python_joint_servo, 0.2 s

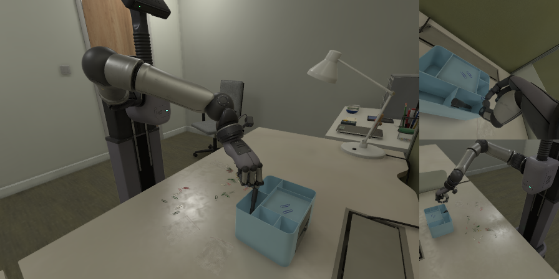R joints 119 37 45 84 76 53 -94, 632 -220 131, 6 5 -100, 85 -52 2, 0, tips 14 30 91, 16 46 92, 5 37 54, -8 36 47. Torso joints 680. Camera 774 -589 396, -53 77 -35, 83 56 -2
arm.servo_j([2.084, 0.653, 0.777, 1.473, 1.327, 0.934, -1.640])
arm.gripper.move(0.000)
arm.move_thumb(0.014, 0.030, 0.091)
arm.move_index(0.016, 0.046, 0.092)
arm.move_middle(0.005, 0.037, 0.054)
arm.move_ring(-0.008, 0.036, 0.047)
torso.move(0.680)

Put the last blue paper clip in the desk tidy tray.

arm.servo_j([1.921, 0.402, 0.839, 1.094, 1.440, 0.981, -1.660])
arm.move_thumb(0.015, 0.034, 0.089)
arm.move_index(0.016, 0.041, 0.089)
